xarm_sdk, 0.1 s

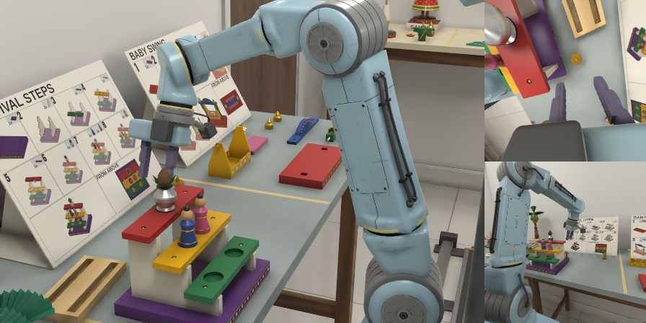R 480 -31 155, 4 34 -94, 99 -11 0, 40. Camera -41 933 617, 34 -86 -37, -93 -37 0
arm.set_servo_cartesian([479.9, -30.8, 155.2, 179.8, -19.9, 83.9])
arm.set_gripper_position(473)

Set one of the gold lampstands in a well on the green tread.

arm.set_servo_cartesian([494.3, -28.8, 107.2, 179.8, -19.9, 100.4])
